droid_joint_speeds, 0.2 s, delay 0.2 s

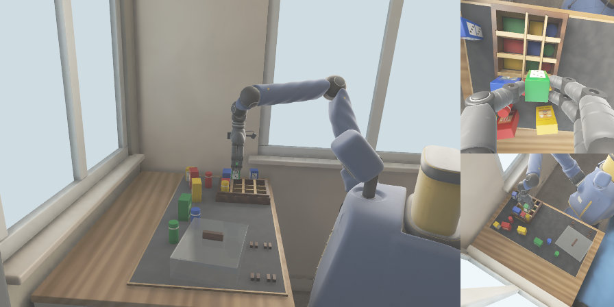R joints 153 31 -129 108 -75 49 35, 653 -203 177, 0 1 -100, -50 86 1, 37, tips 0 -30 176, 15 29 178, -15 29 178. Torso joints 291. Base. Camera -16 1051 672, 47 -83 -30, -86 -50 4

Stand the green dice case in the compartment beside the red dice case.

[-0.01, 0.05, -0.06, 0.08, 0.12, -0.05, 0.10, 0.85, 0.000, 0.000, 0.000, 0.000, 0.000, 0.000, 0.000, 0.000, 0.000, -0.003, 0.000, 0.000, 0.00]
